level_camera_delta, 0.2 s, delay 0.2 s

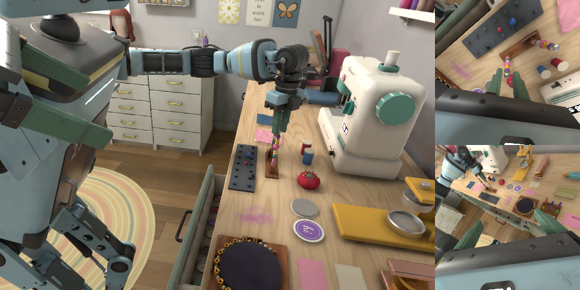R -140 119 281, 61 62 48, 50 17 -85, 110. L 204 364 736, 0 100 -1, 82 1 57, 23. Base. Camera 529, 2 50 86, 100 -4 0

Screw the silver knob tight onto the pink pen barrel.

L500500500500501500492 B500500500
